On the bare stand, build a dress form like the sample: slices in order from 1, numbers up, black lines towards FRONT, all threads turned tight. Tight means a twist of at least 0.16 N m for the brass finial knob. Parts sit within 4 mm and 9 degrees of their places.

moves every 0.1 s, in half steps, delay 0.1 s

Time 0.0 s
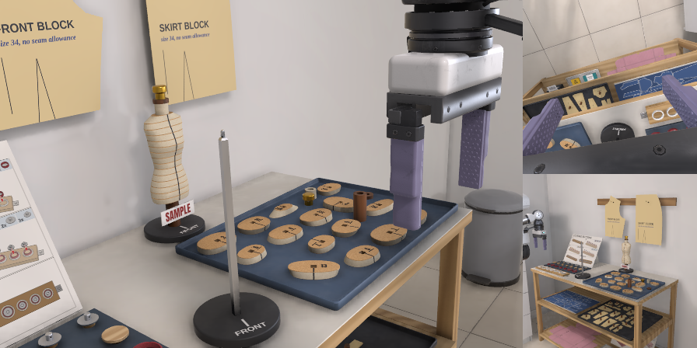C518 R536545358500600500431500427110e585514289

hold
B504498498
B513492494
B525484487
B537477481
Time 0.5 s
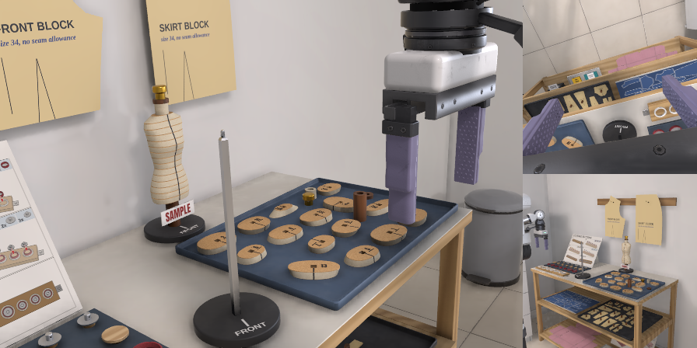C518 R535544366500600500430500429110e583515296

B546471477
B551468475
B552467474
B549469475
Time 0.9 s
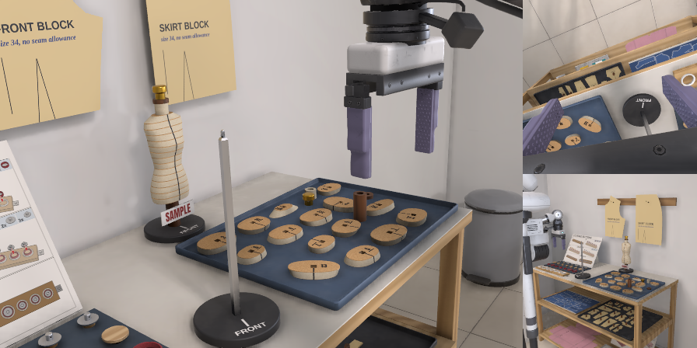C518 R533545401500600500425500434110e576514327

B543473478
B534479483
B522487489
B509495495
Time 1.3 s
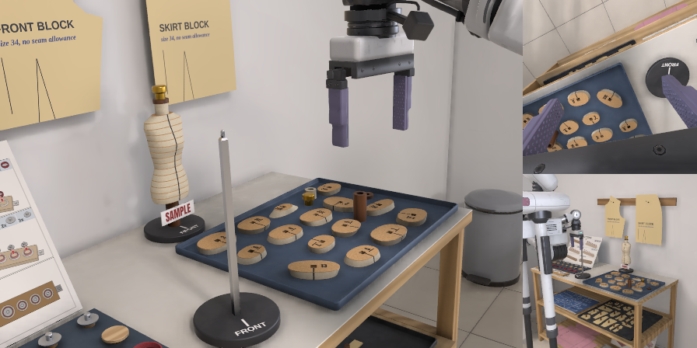C518 R534545426500600499422499438110e572514350

hold
hold
hold
hold
